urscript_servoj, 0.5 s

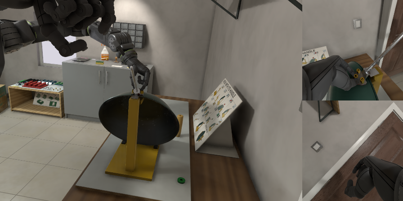R joints 84 63 -56 113 42 -65 50, 601 -278 510, 64 0 -77, 77 0 64, 11, tips 14 23 91, 14 56 92, 5 36 62, -8 34 55, -17 33 50. L joints 116 63 -120 106 90 -35 58, 564 216 312, 1 -52 -85, -100 -5 2, 0, tips 13 -30 104, 13 -50 105, 6 -37 58, -8 -34 51, -18 -34 46. Torso joints 784. Base. Camera 701 -532 538, -11 94 -33, 99 15 8
servoj([1.4707, 1.1015, -0.9711, 1.9748, 0.7322, -1.1305, 0.8739]) # right
rq_move(221) # right
set_thumb([0.014, 0.023, 0.091]) # right
set_index([0.014, 0.056, 0.092]) # right
set_middle([0.005, 0.036, 0.062]) # right
set_ring([-0.008, 0.034, 0.055]) # right
set_little([-0.017, 0.033, 0.050]) # right
servoj([2.0277, 1.1056, -2.0985, 1.8572, 1.5750, -0.6081, 1.0171]) # left
rq_move(254) # left
set_thumb([0.013, -0.030, 0.104]) # left
set_index([0.013, -0.050, 0.105]) # left
set_middle([0.006, -0.037, 0.058]) # left
set_ring([-0.008, -0.034, 0.051]) # left
set_little([-0.018, -0.034, 0.046]) # left
set_torso([0.784])
set_base([0.000, 0.000, 0.0000])

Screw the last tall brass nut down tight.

servoj([1.4709, 1.1051, -0.9697, 1.9787, 0.7339, -1.1311, 0.8749]) # right
set_index([0.015, 0.055, 0.092]) # right
set_little([-0.018, 0.033, 0.050]) # right
servoj([1.7865, 1.0352, -1.8324, 1.5392, 2.2421, -0.8363, -0.0016]) # left
rq_move(255) # left
set_thumb([0.012, -0.038, 0.102]) # left
set_index([0.014, -0.042, 0.103]) # left
set_middle([0.006, -0.037, 0.055]) # left
set_ring([-0.008, -0.036, 0.048]) # left
set_little([-0.018, -0.035, 0.043]) # left
set_base([0.000, 0.000, 0.0002])
